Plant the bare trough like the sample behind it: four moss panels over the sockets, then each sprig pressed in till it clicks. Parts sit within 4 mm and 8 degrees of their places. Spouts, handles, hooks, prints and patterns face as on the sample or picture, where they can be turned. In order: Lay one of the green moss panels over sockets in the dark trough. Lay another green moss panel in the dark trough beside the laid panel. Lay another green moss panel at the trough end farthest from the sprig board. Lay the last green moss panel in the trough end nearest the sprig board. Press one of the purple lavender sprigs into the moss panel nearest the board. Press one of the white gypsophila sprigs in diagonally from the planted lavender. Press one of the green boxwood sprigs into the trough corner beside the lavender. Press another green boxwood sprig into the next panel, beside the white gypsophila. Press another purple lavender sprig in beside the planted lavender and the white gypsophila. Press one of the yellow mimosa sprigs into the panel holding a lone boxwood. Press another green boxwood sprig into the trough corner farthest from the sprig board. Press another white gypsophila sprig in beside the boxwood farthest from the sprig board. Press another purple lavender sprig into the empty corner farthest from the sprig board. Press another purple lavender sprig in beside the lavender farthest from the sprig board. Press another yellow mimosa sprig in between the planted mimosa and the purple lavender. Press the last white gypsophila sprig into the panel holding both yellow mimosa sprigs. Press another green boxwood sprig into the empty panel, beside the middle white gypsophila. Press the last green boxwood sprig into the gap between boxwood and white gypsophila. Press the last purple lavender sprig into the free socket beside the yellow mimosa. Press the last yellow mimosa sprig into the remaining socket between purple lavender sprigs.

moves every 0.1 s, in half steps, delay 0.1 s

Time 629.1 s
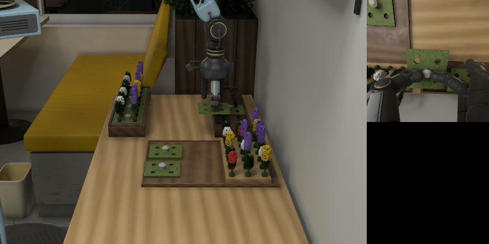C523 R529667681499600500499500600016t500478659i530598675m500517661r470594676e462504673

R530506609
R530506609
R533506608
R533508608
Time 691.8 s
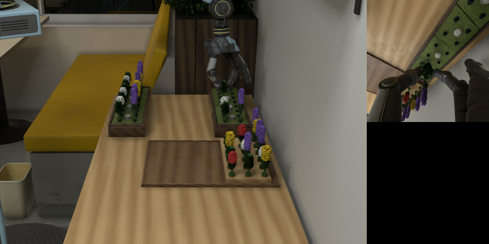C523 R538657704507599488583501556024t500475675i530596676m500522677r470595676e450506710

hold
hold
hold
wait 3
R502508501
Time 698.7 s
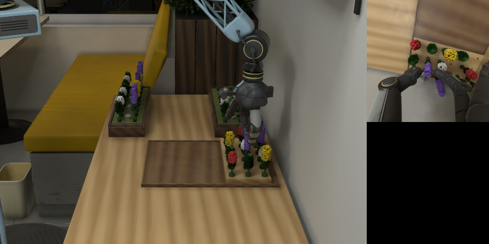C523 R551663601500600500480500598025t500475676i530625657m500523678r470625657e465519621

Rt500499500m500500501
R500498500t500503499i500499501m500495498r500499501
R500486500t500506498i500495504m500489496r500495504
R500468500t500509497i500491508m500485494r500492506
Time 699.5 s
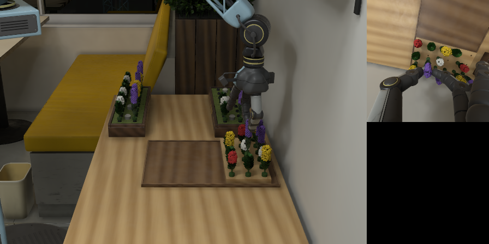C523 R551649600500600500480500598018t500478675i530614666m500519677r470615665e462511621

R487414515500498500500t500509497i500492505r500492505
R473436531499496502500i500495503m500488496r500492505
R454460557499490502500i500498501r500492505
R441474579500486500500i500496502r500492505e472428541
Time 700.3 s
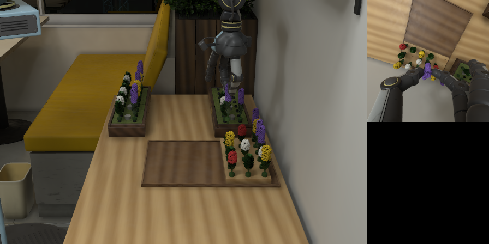C523 R535631623501600500467500594016t500479675i530603673m500519677r470597675e451483633

R470500614499482502500i500496502r500498501
R482500616502482501500i500495502
R498500616502482501500
R511500614502480501500
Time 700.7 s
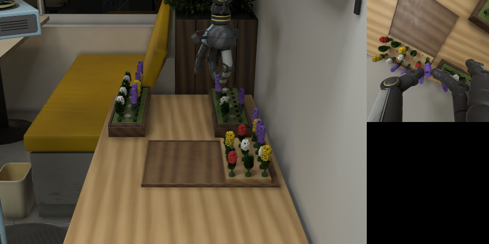C523 R529630648500600500454500589016t500479675i530596676m500519677r470595676e449477646

R526500616500480500500
R537500613500482500500
R550502607500482500500
R558504600500484500500
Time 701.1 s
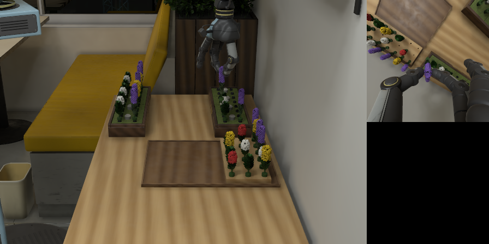C523 R536630671500600500443500582016t500479675i530595676m500519677r470595676e452482657

R566510595500484500500
R569516590500486500500
R561528571501488498500e532568541
R546540549501492498500
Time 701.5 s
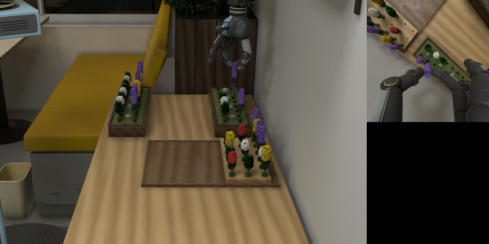C523 R549634689499600500435500576016t500479675i530595676m500519677r470595676e459495666

R525542526
R509536508
R501520498
hold
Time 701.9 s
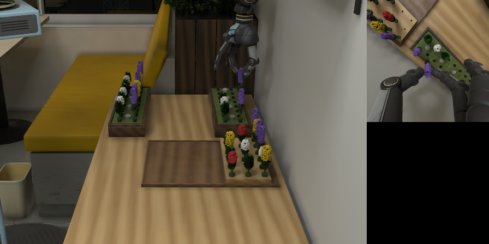C523 R552641692500600500434500575016t500479675i530595676m500519677r470595676e462502668

hold
hold
hold
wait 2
R497510501
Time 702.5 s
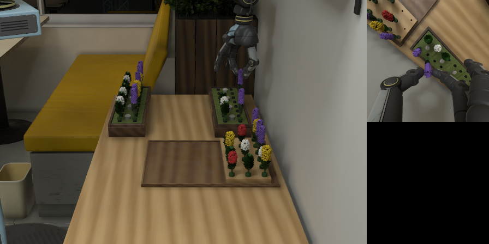C523 R552641692500600500434500575016t500479675i530595676m500519677r470595676e462502668

R497524501502500501500
R497538501
R500542500
R500538500
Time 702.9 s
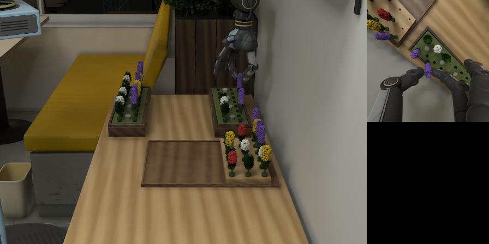C523 R552646692500600501434499575016t500479675i530595676m500519677r470595676e463505668

R500530500
R500520500
R498518499
R500518500
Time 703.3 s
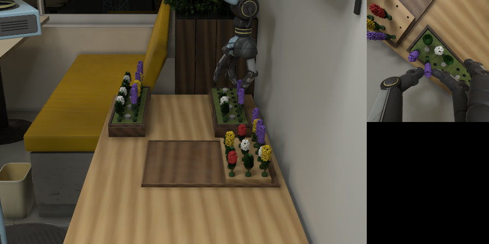C523 R552652692500600501434499575016t500479675i530595676m500519677r470595676e465509668

R500516500
R500512500
R500510500
R500512500
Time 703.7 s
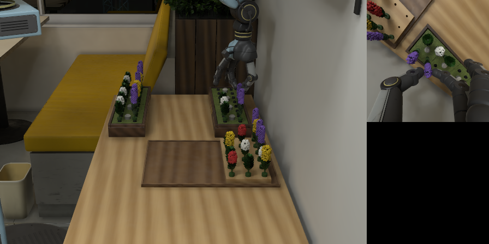C523 R552655692500600501434499575017t500479675i530595676m500519678r470595676e466511668

R500514500
R498514499
R497510501
R497502501
R497496501
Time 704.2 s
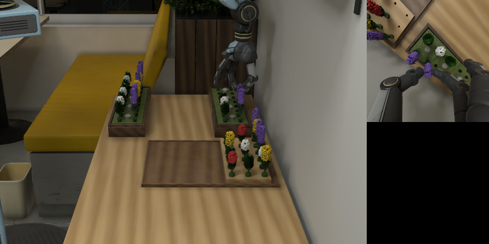C523 R552655692500600501434499575019t500478675i530595676m500520678r470595676e466512668

R497494501
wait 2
R498498499t500505499m500492498
Rt500501500m500499500
Rt500499500m500501500
hold
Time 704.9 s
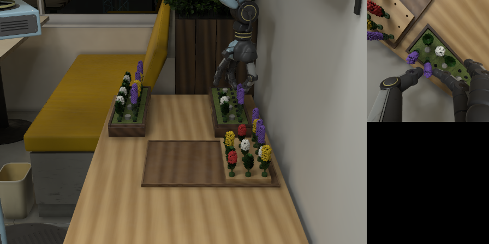C523 R552655692500600501434499575023t500476676i530595676m500522678r470595676e466512668

R499488502t500499499m500501499
R498476499
R498460487t500497500m500503500
R495458469500502500500t500499499m500502500
R490468441500506500500t500495500i500510495m500505500r500510495
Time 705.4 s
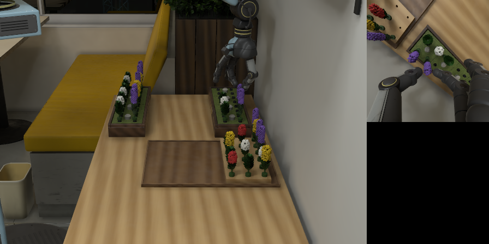C523 R551651691500600501434499575025t500475675i530595676m500523678r470595676e465508667

R484484415500508500500t500495500i500519489m500506500r500517491
R482498398500510500500i500520488r500517490
R481506392499510502500i500519487r500516489
R481514392499510502500t500498500i500513490r500514490
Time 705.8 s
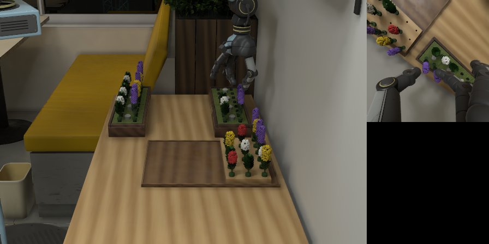C523 R549647674500600501438500579036t500470675i530612666m500529678r470610668e463501656

R481516392500510500500i500508494r500512491e496492450
R479514391500510500500i500505496e496492447
R479514391500510500500i500503498r500503497
R481514392500510500500
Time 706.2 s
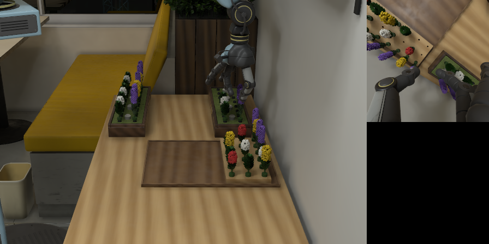C523 R545650652500600501444499583038t500468675i530623658m500530678r470624658e462499644

R482516391500510500500r500501499
R481516392498510499500r500504496
R480518394498510499500
R482520402500510500500r500504496
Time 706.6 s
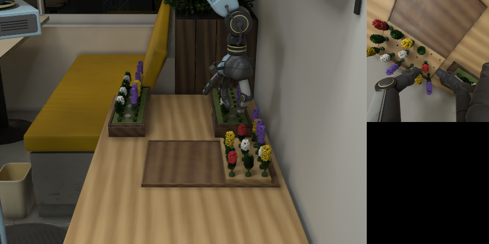C523 R541653630500600500450500586038t500468675i530624657m500530678r470622659e460500632

R484522410499510502500
R489520434r500504496
R492516461500504500500
R497508485
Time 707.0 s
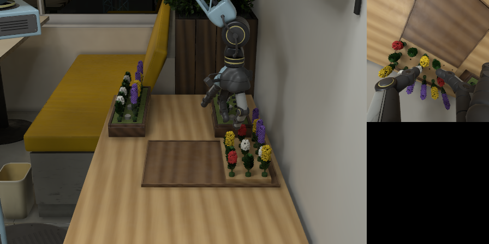C523 R538657614500600500454500589038t500468675i530624657m500530678r470622659e460503624

hold
R500500500
hold
hold
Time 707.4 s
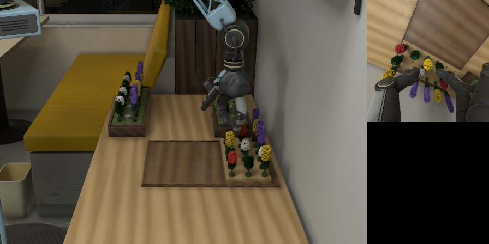C523 R538658613500600500455500589038t500468675i530624657m500530678r470622659e460504623

hold
R500512500
R499524502
R499536502
R500538500
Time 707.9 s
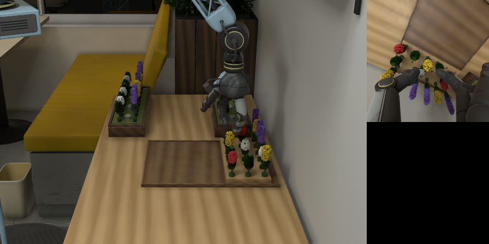C523 R538661613500600500455500589038t500468675i530624657m500530678r470622659e461507623

R500532500
R500522500t500501500m500499500r500503497
R500514500t500504500m500495500
hold
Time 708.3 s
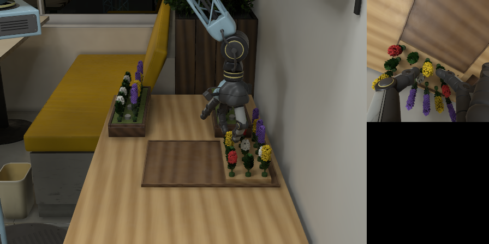C523 R538667613500600500455500589038t500468675i530624657m500529678r470622660e462511623

Rt500504500m500495500r500503497
Rt500504500m500495500
Rt500502500i500499501m500495499r500503497
R500498500t500505499i500495504m500490497r500500499
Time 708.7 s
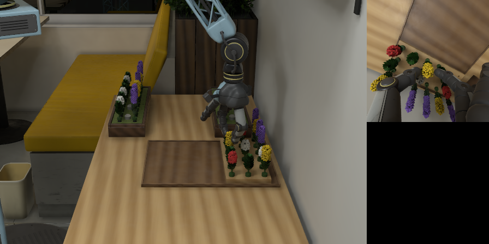C523 R538668613500600500455500589031t500472676i530624657m500526678r470621661e462511623

R499488502t500508497i500493506m500486494r500496503
R501470503i500493506m500487495r500493505
R501442507t500510497i500492506m500486496r500494504e487456515
R501418514500502500500i500492506r500496502
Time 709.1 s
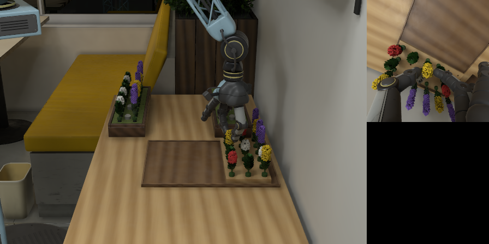C523 R538664613500600500455500589027t500473675i530618663m500523677r470611668e461506624

R504402530500504500500i500492506
R506400547499504502500i500492505r500502499
R508412567499506502500i500492505
R510426584499508502500i500495503
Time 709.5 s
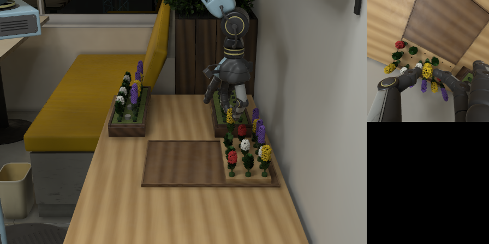C523 R539645620500600500457500590024t500474675i530608670m500522677r470605673e456493631

R513446597500510500500i500495503
R514460605500512500500
R514474609500512500500
R515478612499512502500
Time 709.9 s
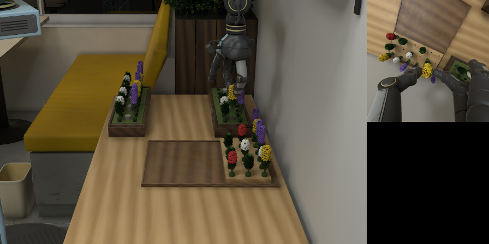C523 R541635637501600500463500593024t500474675i530603673m500521677r470608671e455488640

R515480612501512503500
R515480612502512501500
R515480610500512500500t500509498i500498501m500488496
R515480612500512500500
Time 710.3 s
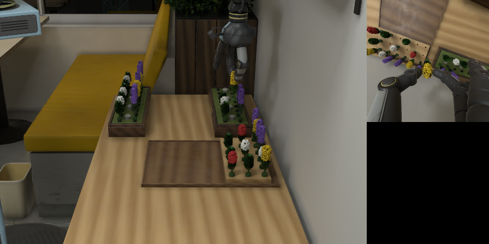C523 R544631659500600500471500596024t500474675i530602674m500521677r470608671e455487653

R516478613500512500500
R515480610500512500500e496508571
R515480610501512498500
R515484612501512498500
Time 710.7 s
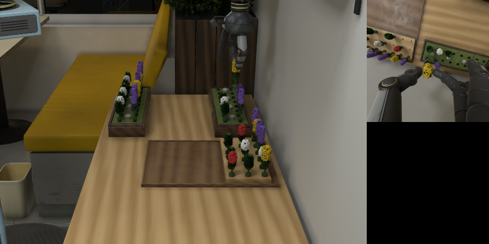C523 R547627682500600500479500598023t500475675i530600674m500521677r470608670e455488667

R515494612500512500500
R515512607500512500500
R513542597500510500500
R510566579500508500500
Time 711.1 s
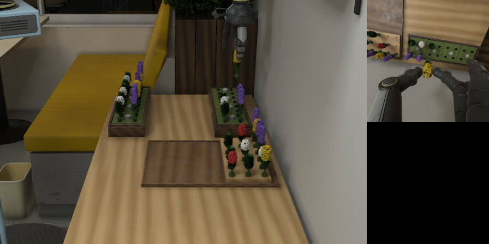C523 R550627707500600500489500599023t500475675i530600674m500521677r470608670e456496683

R507584552501506498500
R505588531
R502570513
R500546504500500500500
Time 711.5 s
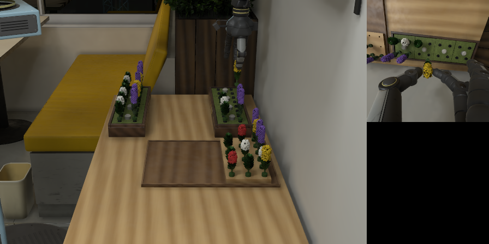C523 R551643717500600500492500600023t500475675i530600674m500521677r470608670e460509689

R500520500
R498508499
R500500500501500498500
hold
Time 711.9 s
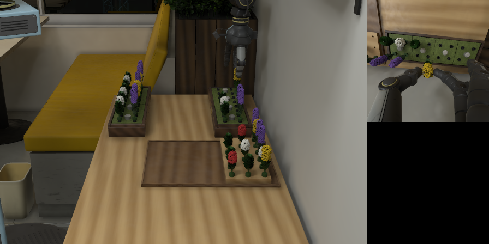C523 R551647717500600500493500600025t500474676i530600674m500523678r470608670e461511689

hold
hold
hold
R502512501
R503526502
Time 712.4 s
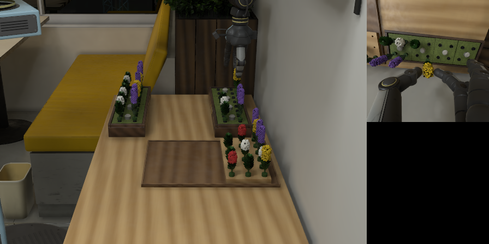C523 R551647717500600500493500600028t500474676i530600674m500525678r470608670e461511689

R502542501
R502546501
R498540499
R500526500
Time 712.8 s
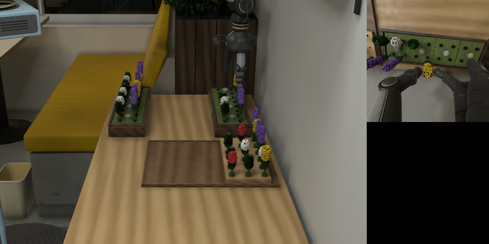C523 R552655717500600500493500600028t500474676i530600674m500525678r470608670e463517689

R500518500
R500514500501500498500
R500514500
R500512500
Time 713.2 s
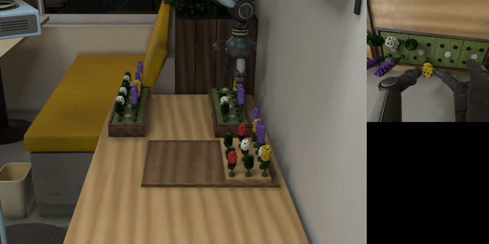C523 R552659717500600500493500600028t500474676i530600674m500525678r470608670e463519690

R500512500
R498514499
R498514499
hold
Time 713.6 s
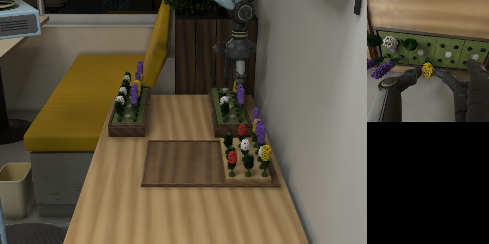C523 R552660717501600500493500600028t500474676i530600674m500525678r470608670e464520689

R500504500
R499496502
R500494500
hold
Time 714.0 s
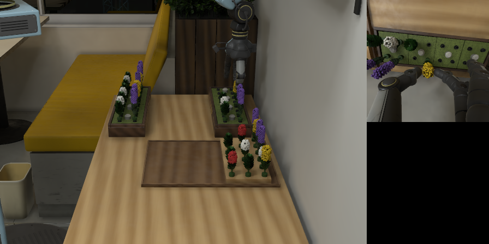C523 R552660717501600500493500600028t500473676i530600674m500525678r470608670e464520689

R500496500i500499500m500483495
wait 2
R500498500t500505498m500492497
R500500500t500501500i500501500m500500499
Rt500499500m500501500
R500498500m500501500
R500486500t500499500m500501500
R499468497t500501500m500499500
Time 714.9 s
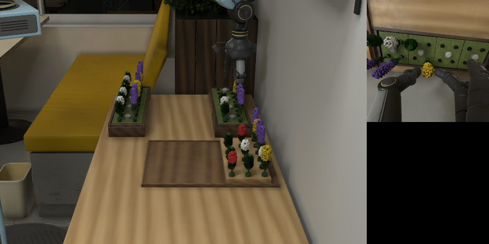C523 R552660717501600500493500600032t500472676i530600674m500526679r470608670e464520689

R496444484t500497500m500503500
R493430464500500496500t500495500i500509495m500505500r500506496e480428486
R487438430499500493500t500496500i500514491r500511491
R481456404501500489500i500518488m500503499r500509493
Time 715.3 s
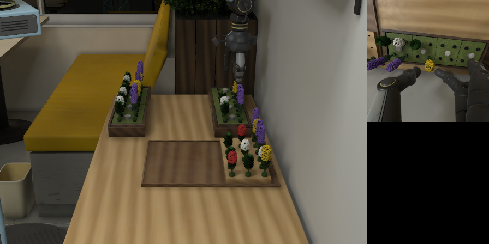C523 R551648713503600501493500600038t500469676i530604672m500529679r470610669e460506686

R478480386501500489500i500514489
R478494381501500487500i500510492r500511491
R479504384500500488500i500505495r500512490
R479506384501500487500i500508493
